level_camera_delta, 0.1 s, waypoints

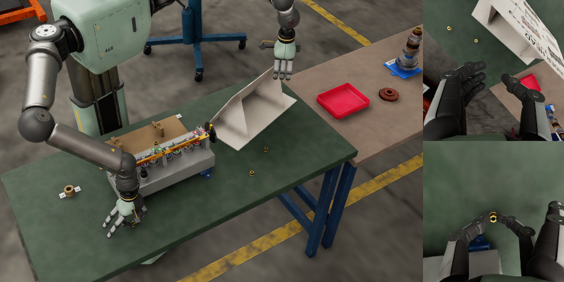R -280 1425 989, -3 100 -2, -89 -4 -46, 9, tips 0 -14 144, 23 96 135, 0 12 145, -23 96 135. L 263 1121 1451, 0 100 -1, 13 1 99, 28, tips 0 24 145, 23 -22 146, 0 -22 146, -23 -23 147. Base. Camera 1438, 0 72 70, 100 0 0

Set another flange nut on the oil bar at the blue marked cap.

R500500500500501500491t500511496i500493505m500483492r500493505 L500500500500498500501t500500500i500500500m500499500r500500500 B501500500
